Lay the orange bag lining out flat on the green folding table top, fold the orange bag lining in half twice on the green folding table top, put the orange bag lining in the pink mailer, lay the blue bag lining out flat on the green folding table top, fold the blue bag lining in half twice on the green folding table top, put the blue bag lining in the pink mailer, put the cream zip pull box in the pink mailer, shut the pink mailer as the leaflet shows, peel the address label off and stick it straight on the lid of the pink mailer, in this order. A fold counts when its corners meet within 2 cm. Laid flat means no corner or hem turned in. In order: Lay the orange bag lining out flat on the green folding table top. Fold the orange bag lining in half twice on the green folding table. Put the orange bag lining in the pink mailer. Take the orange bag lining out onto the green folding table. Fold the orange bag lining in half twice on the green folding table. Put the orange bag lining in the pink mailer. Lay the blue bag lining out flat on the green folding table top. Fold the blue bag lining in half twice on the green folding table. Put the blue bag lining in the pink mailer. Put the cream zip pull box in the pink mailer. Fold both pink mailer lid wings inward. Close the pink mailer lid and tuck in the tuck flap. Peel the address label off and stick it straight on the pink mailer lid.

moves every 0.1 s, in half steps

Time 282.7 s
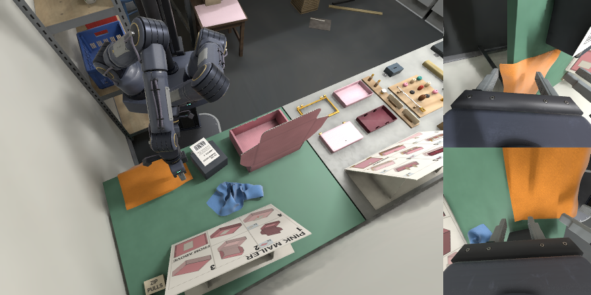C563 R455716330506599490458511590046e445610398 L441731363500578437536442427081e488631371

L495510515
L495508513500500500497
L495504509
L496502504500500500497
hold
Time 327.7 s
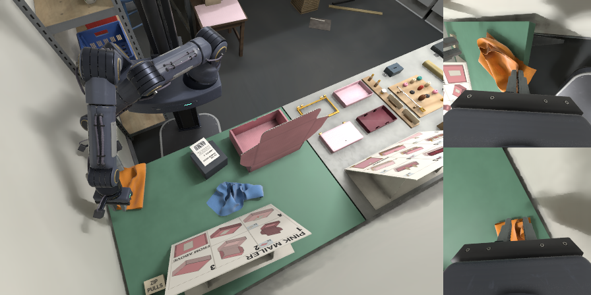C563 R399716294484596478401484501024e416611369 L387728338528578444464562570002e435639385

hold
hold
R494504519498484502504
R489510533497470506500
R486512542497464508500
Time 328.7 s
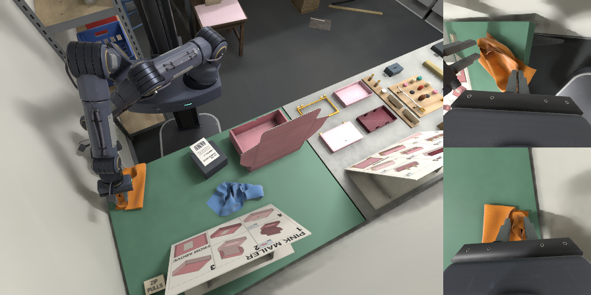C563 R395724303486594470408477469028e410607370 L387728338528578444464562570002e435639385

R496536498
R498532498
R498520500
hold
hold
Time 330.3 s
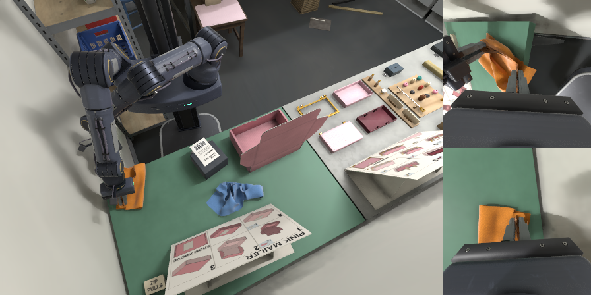C563 R395730303486594469408476469004e410611366 L387728338528578444464562570002e435639385

hold
R500498504500500500495
hold
hold
hold
R512476501504506498500 L510478501493486511500
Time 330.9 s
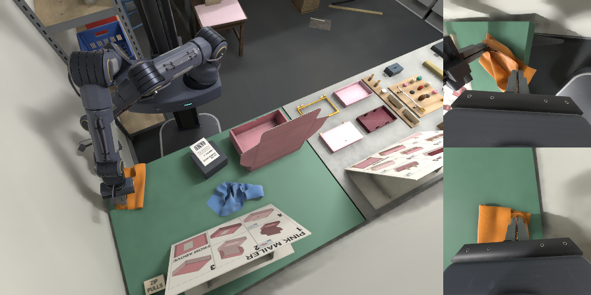C563 R395730303486594470408477469002e410611366 L387728338528578444464562570002e435639385

R522454500506512495500 L520458500488472521500
R530440499507514493500 L528444499485462528500
R532442501507512493500 L530446501485460528500
R534444501507508493500 L530448501485460528500
R536448502506504495500 L530450503485460530500
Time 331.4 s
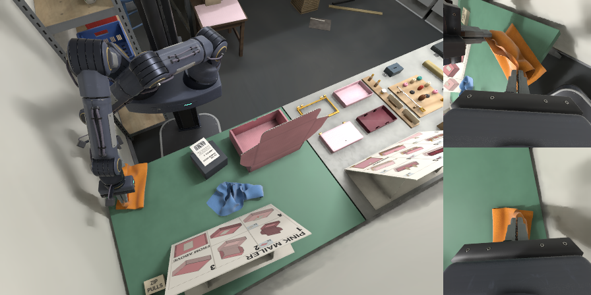C563 R401717302489597477404483477002e411605372 L393716338528577443433558546002e441629385

R541448504506500497500 L532450503485460530500
R543450504506496497500 L533454505487460529500
R543450504506494497500 L534454503487460529500
R545450504504494498500 L536452502485460530500
R549450503504494498500 L538452502485460530500
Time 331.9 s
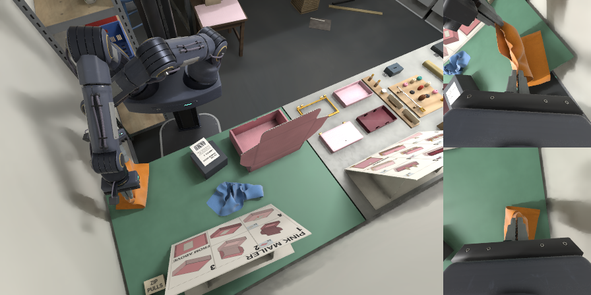C563 R412704303492598481405487473002e412600377 L402704338528577443409540510002e450618386

R555448505504492496500e512492517 L542450502487460529500
R565444504503490494500 L550448499487460529500
R569446503503488494500 L554446501485460530500
R573446503501488494500 L560446500485460530500
R575450505501488494500 L560448500487462527500
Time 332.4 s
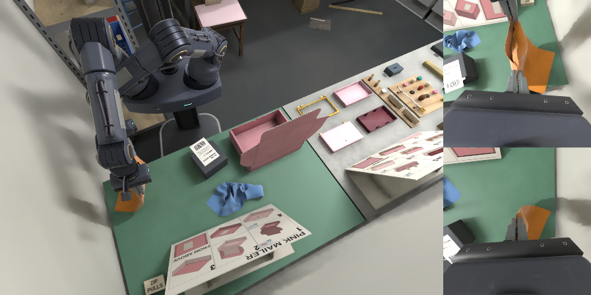C563 R428691303498599483407492464002e415598382 L414691338528577442405514473002e463606389

R575456507501490494500 L560458500488466525500
R571468507501490492500 L557468502490472521500
R567480507499492490500 L555478503492476517500
R559486508499492490500 L551484503493480513500
R537492508 L533492505497488506500
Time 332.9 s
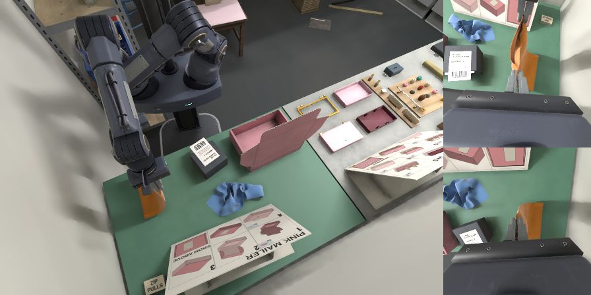C563 R446683305506598484410499457002e417598383 L429683338528577442414493449002e476598394

hold
R502498502500500498500
L498498502500500500500
hold
hold
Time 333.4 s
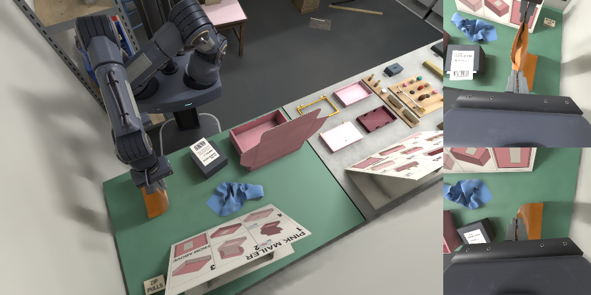C563 R448683305508598484410500456002e417598383 L430683338528577443415492448002e477598394

hold
hold
R513520507500500502500 L513520507
R525542512498502504500 L527542511498498502500
R535560513496502504500 L540560516
R535560513496504504500 L540560518498498502500
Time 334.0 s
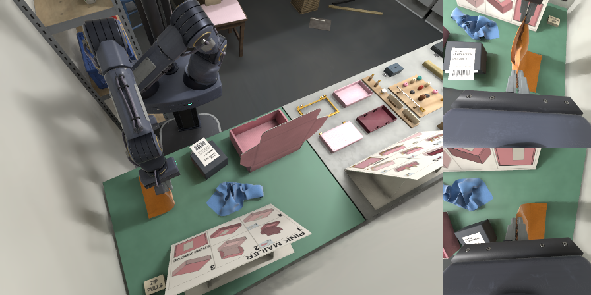C563 R452691306505598483410497457002e422601383 L435690340528577442416491447002e478599393

R531562513 L536560517
R529560511498502502500e540534494 L532560515502500500500
R521556506500502500500 L523556512504508496500
R510548501502502496500 L511548507507516489500
R487524493503502492500 L490524499510526481500
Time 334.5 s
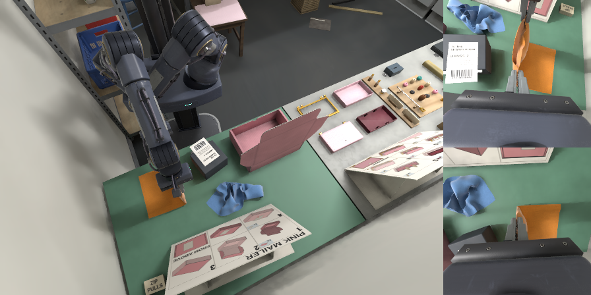C563 R459706308504598483409496459002e430609381 L442705343528577443413495451002e478603389

R469500487503500492500 L467500489514536475500
R458488482503500490500 L456490486515540472500
R458494482505498489500 L456494484517542470500
R458500482507498489500 L458500484517540472500
R460506484507498491500 L460506484517542472500
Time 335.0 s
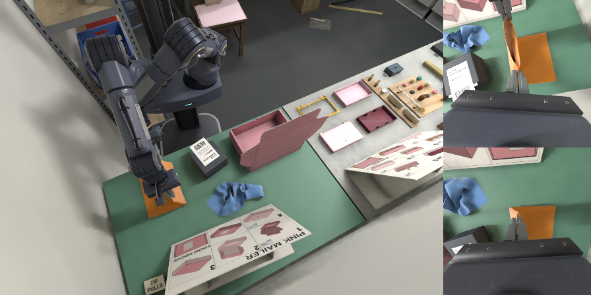C563 R449706303512598487409506459002e419607374 L432705339527579444404522485002e473607386

R460510484505500491500 L460512486517542472500
R460516484505500491500 L460516486517544472500
R460522484507500491500 L460522486516542474500
R462526484507498491500 L462526486516542474500
R464532485505498491500 L465532487518542474500
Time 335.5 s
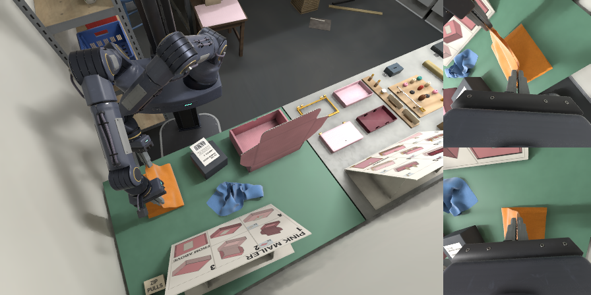C563 R439711298520598493410515459002e410611367 L422710334526581447414544525002e466614382

R466536485505500491500 L467536487518544474500
R469540487505500493500 L469540487518544476500
R473540489503500494500 L471538489518540478500
R475540490503502494500 L477538494516536482500
R477540492503502494500 L481536496515534484500
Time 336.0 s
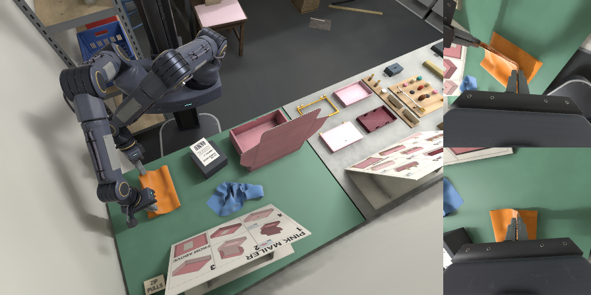C563 R431721295526597497411523460002e402618359 L414720331524584451440553560002e460624378

R481540492503502494500 L484536498515532486500
R485534491501504494500 L486532497513528487500
R492522497502502496500 L492520503507518491500
L496506504504508498500
R502498502 L499498506
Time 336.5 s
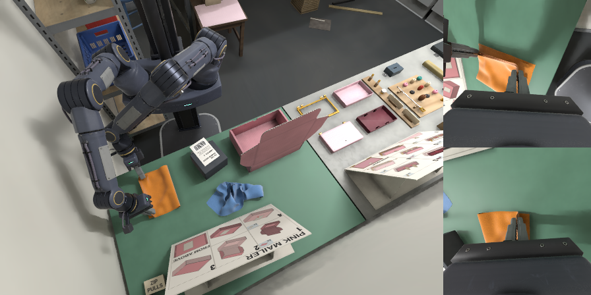C563 R427729293530596499412527462002e398625355 L412727329523586454458552575002e458630376

hold
R502500500
R498506498e508508497 L498504502502502500500
R496510498500500500520 L496512500504506500500
R496508500
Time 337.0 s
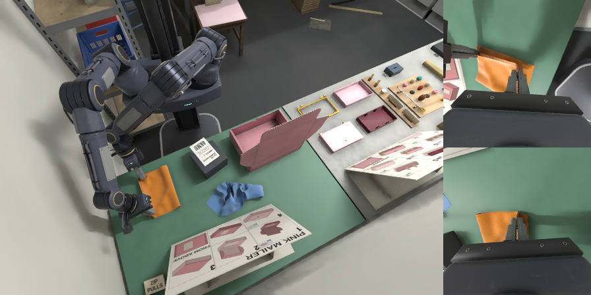C563 R426730293530595499412527462002e399625354 L411729329523586455460551576002e458631375

L498504504
R502502500
hold
hold
R500496502498502502500
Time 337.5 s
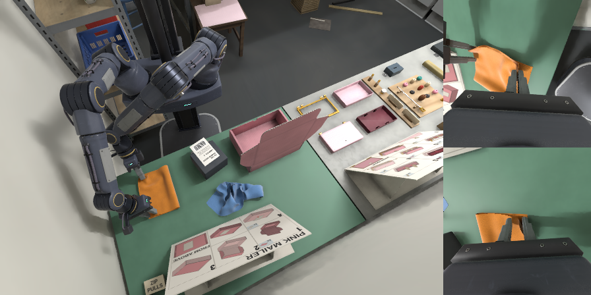C563 R426731292530595499412527462022e399626354 L411729329522587455460550577002e458632375

R489496493495502507500 L500498504502500500500
R479494486491502511500 L501498506
R478486484489500513500 L499500506500500500500
R487474489489500513500 L499500506
R502454496489502511500
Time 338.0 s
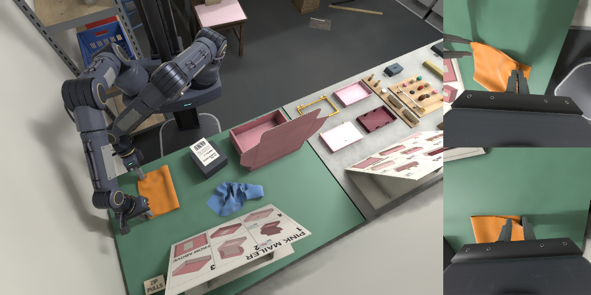C563 R422729289522597492409517461022e402623356 L410730330522587456461550577002e457632375

R510440501489502509500 L502498504
R515438505489502507500
R513448505490502505500
R506470503
R504488502498500502500
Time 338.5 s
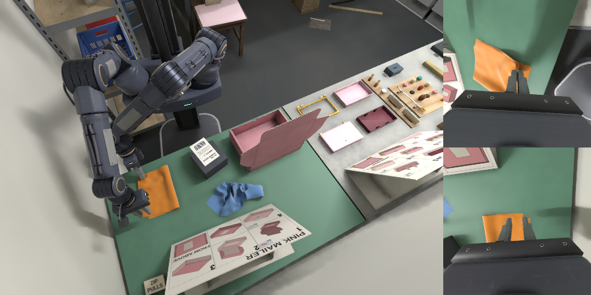C563 R424716289516597484408509462022e405614363 L411729330522587456460550577002e457632375

hold
R502498502
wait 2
L502498502
L504498504
hold
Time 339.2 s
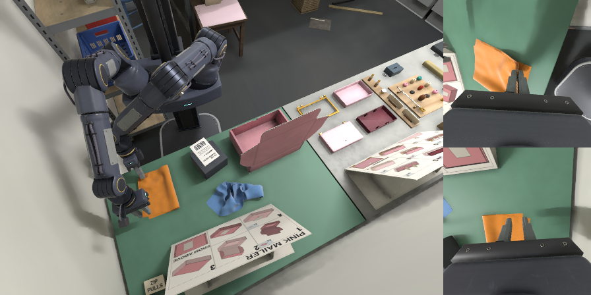C563 R424716289515597484408508462022e406614363 L411729330522587456460550577002e458631375

hold
L500498502
hold
R513504509502498496478
R536512519501496490500
R555520527502494484500
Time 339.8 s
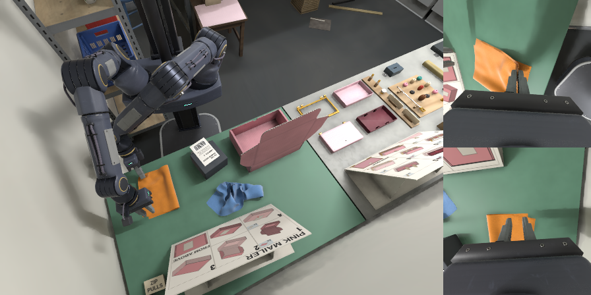C563 R429718291520597485409513460022e405614363 L411729330522587456460550577002e458631375

R563524532502492482500
R564526534502492482500
R566524534502492480500
R555526529502492484500
R536530519501496490500
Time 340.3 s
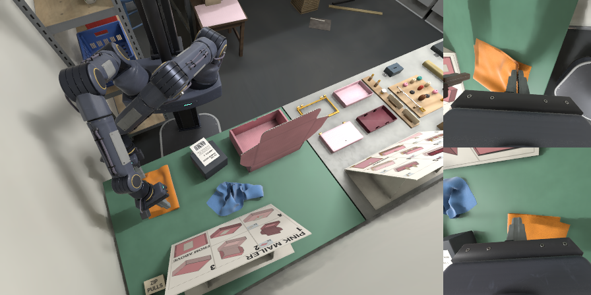C563 R444725299536593489415527454000e403617360 L411729330522587456460550577002e458631375

R519534510501498494500
R511536507
R508528503 L502498500
R516512502 L504498500
R520500500 L506498497
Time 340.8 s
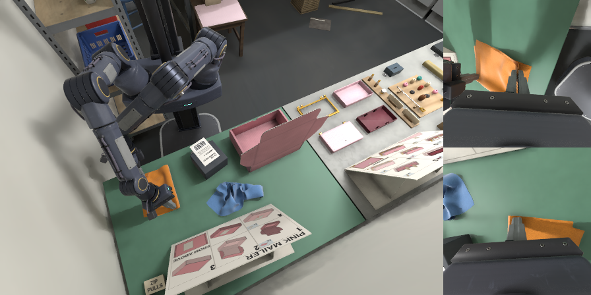C563 R448732299538592490416529454000e404622357 L411729330522587456460550577002e458631375

R524498502
R522498502 L504498498
R522498502 L504500498
R516486502 L506500497
R506468503e512482515
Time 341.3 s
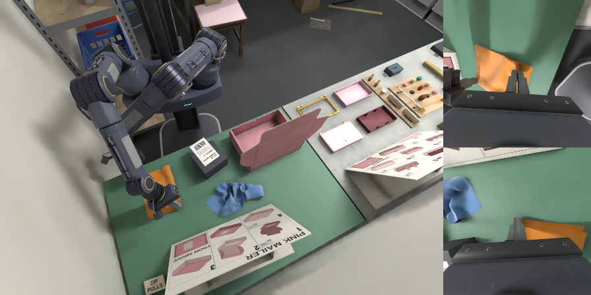C563 R452730299538592490416529454000e407623358 L412730329522587456460550577002e458632375

R488448499498500504500e506466523
R471436495495502509500
R461434492493502513500
R459442492493502515500 L500498502
R467458493493502513500
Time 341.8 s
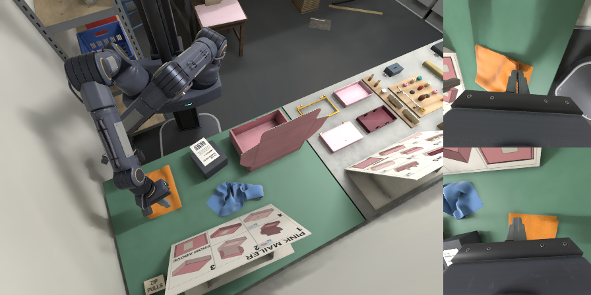C563 R444715297529594485413519454000e408612365 L412729329522587456460550577002e459632375

R484480498
hold
hold
hold
R490516503506500501500
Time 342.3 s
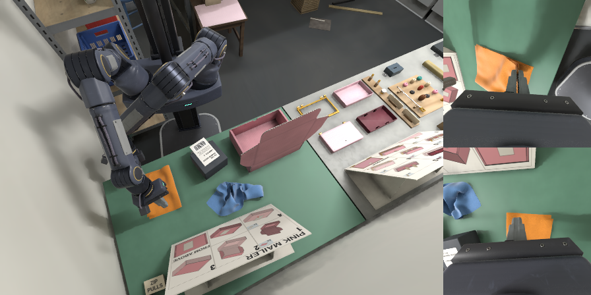C563 R443714297527595484413518454000e408610366 L412729329522587456460550577002e459632375

R476536504510498503500 L500496502
R464556504515498505500 L500496502
R460560502517498504500 L500496502500500500510
R470552503514498503500
R480542502510498501500 L502496502
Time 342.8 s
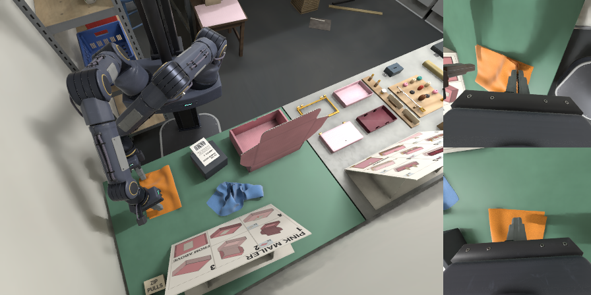C563 R435728297525597497413521455000e406620359 L412729329522587456461550577002e459631375

R492534503
R498528502
R500518502
hold
hold
L498500504
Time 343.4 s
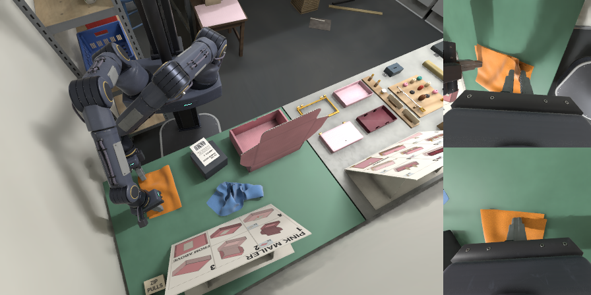C563 R434733297525597498413521455000e405625356 L412729329522587456461550577012e459631375

L494500517
L489498529
L485498536
R502500502 L483498536
R502494502 L489492535496492502500
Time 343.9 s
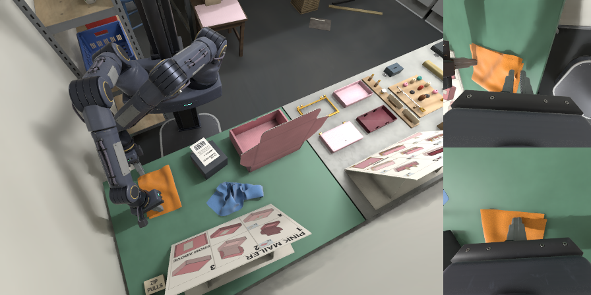C563 R434733297525597498413521455000e405625356 L409729335522587456461550577012e456630376

R504486504 L495484535491484507500
R507468507 L506468536483468516500
R511456511498502502540 L517458532478454522534
R515458513497502506540 L528462523481446528500
R522470516497502508540 L535474513485442532500
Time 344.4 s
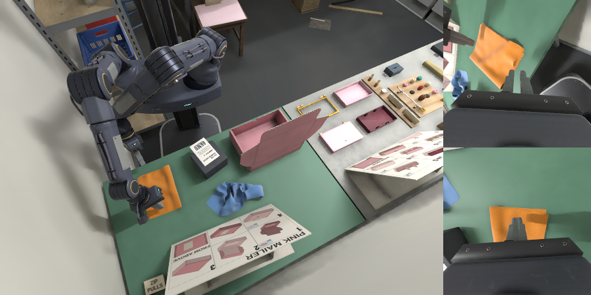C563 R436726299523597497412519456006e407619360 L411722343524584451432551553012e456622381

R524478518495504509540 L541482504487442533500
R522482520495504511500 L542486502487444535500
R522480520495504511500 L543486504487444535500
R524480520493504511500 L542486502489444535500
R524480520493504511500 L540486502489444535500
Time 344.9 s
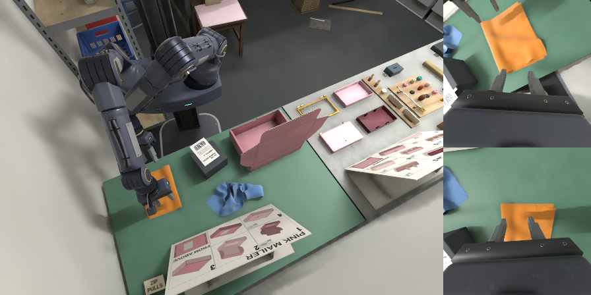C563 R441721303514599492410510458046e416614367 L421718344522586453404528506046e466615381

R524480520495504511500 L542486502487444535500
R522482520495504509500e541492530 L538486502487446533500
R520484518495504509500e539494528 L534488501491452529500
L522492502494470519500
R503496506
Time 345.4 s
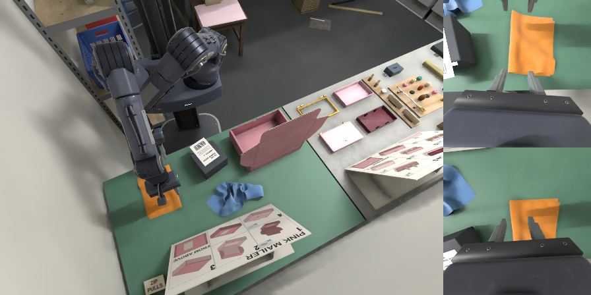C563 R447717307507599487408501461046e424611374 L431715344519587454407501463046e474610383

R498498502
R500498502
hold
hold
B500498505
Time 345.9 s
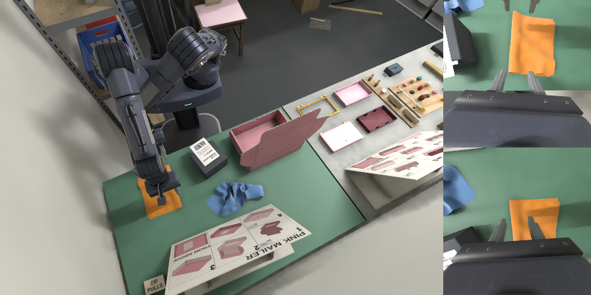C563 R447717307507599487408501461046e424611374 L431715344519587454407501463046e474610383

B501494518
B503488537
B505482552
B505479559
B505479561
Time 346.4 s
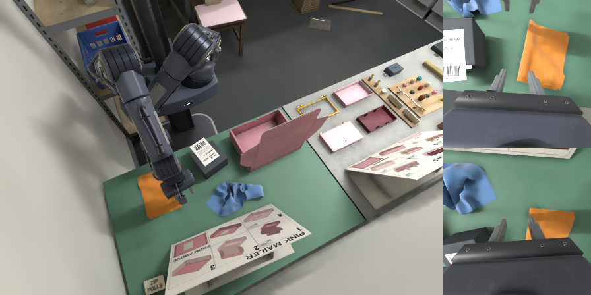C563 R463717308509599489415501447046e429611371 L441715341526587458414501449046e478610386

B504483552
B504488538
B502494519
hold
hold
